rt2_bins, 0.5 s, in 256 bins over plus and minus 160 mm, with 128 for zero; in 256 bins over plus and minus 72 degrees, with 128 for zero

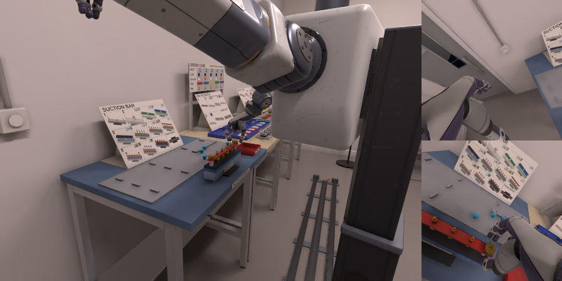R 457 -240 964, -1 11 -99, 99 15 0, 42, tips 15 18 125, 24 76 125, 6 75 126, -10 40 66, -21 39 59. L 353 353 1378, 0 0 -100, -88 -48 0, 96, tips 15 12 123, 21 -106 124, 4 -106 125, -13 -107 122, -28 -104 102. Base. Camera -115 624 1257, 62 -74 -28, -77 -64 1

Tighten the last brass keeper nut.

0 116 197 139 124 128 134 138 128 128 128 128 128 128 128 128 128 128 128 128 128 128 128 128 128 128 128 128 128 0 128 128 128 128 128 128 128 128 128 128 128 128 128 128 128 128 128 128
